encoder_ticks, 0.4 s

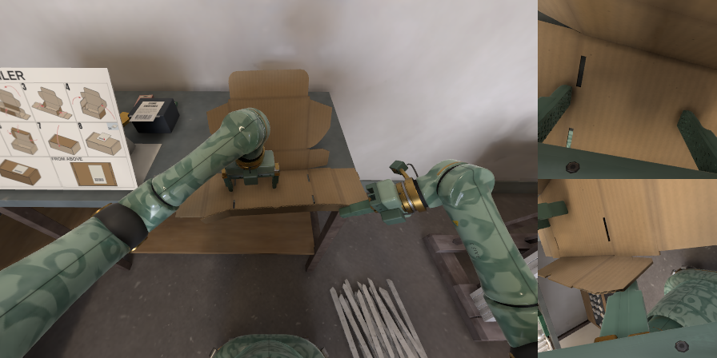R joints 18 35 -4 121 114 -108 65, 423 -183 36, 10 73 -68, 7 -68 -73, 0. L joints 61 9 -53 93 97 -144 120, 519 45 16, 12 1 -99, 9 -100 0, 110. Torso joints 238. Base. Head 0 52. Camera 184 0 466, 62 0 -78, 0 -100 0
2250,2450,2002,3421,3349,824,2793,0,2742,2153,1446,3110,3148,408,3412,110,238,0,0,2048,2048,2635

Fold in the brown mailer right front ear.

2492,2400,1835,3182,3420,742,2813,0,2729,2150,1450,3105,3125,419,3393,110,238,0,0,2048,2048,2636
